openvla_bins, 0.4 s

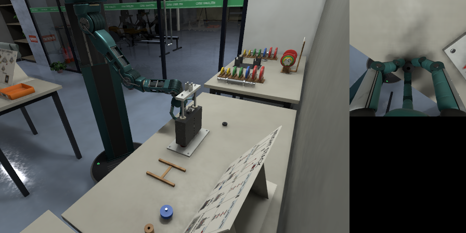R 32 8 1193, 5 86 51, -29 50 -82, 21, tips 0 -16 151, 16 9 151, -19 11 152. Base. Camera 636, -4 -86 -51

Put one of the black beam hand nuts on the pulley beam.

127 99 111 128 128 128 29 128 128 129 128 128 128 129 128 128 128 128 128
